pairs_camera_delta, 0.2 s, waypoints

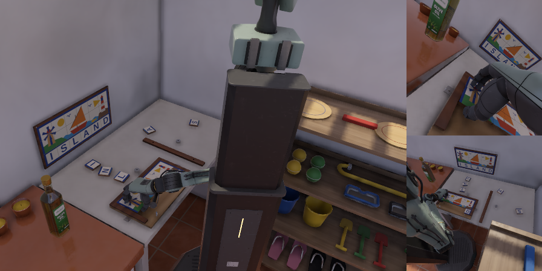R -292 295 1431, -26 72 64, -85 -49 21, 62, tips 20 17 149, 31 97 150, 8 97 150, -14 49 76. Base. Camera 1145, 8 -80 -59

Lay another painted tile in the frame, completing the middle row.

position x=+0 y=-9 z=-6 rotation rx=-0.1 ry=+0.4 rz=-0.1 grip=+4 thumb thumb_x=+0 thumb_y=-3 thumb_z=+0 index index_x=+0 index_y=+2 index_z=+0 middle middle_x=+0 middle_y=+1 middle_z=+0 ring ring_x=+0 ring_y=-1 ring_z=+3 | base forward=+0 left=+0 turn_left=+0.0
